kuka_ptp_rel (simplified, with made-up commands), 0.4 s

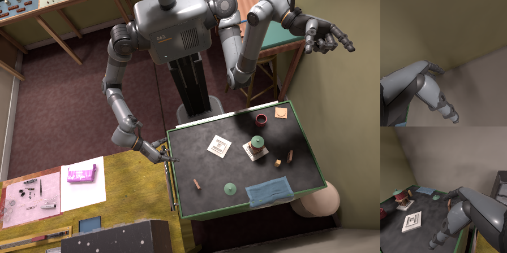R joints -1 37 -1 122 70 -65 25, 511 -185 176, -12 69 -71, 98 18 1, 71, tips 17 -13 122, 29 105 124, 6 44 75, -13 40 67. L joints 51 1 20 133 -25 -97 96, 523 375 600, 98 -18 2, -17 -94 29, 71, tips 17 13 122, 29 -105 124, 6 -44 75, -13 -40 67. Torso joints 862. Base. Camera 872 -15 1167, -41 -5 -91, 25 95 -17

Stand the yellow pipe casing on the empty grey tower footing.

R: PTP_REL {A1 -0.48, A2 -0.49, A3 -0.65, A4 -1.04, A5 -0.22, A6 0.89, A7 -1.19}
R: GRIP(64.7)
R: SET_thumb({thumb_x 0.1, thumb_y 5.7, thumb_z 1.9})
R: SET_index({index_x -1.1, index_y -10.0, index_z 2.0})
L: PTP_REL {A1 -1.33, A2 0.60, A3 -0.09, A4 0.34, A5 1.86, A6 0.45, A7 -0.30}
L: GRIP(64.4)
L: SET_thumb({thumb_x 0.0, thumb_y -5.7, thumb_z 1.9})
L: SET_index({index_x -1.1, index_y 11.1, index_z 2.0})
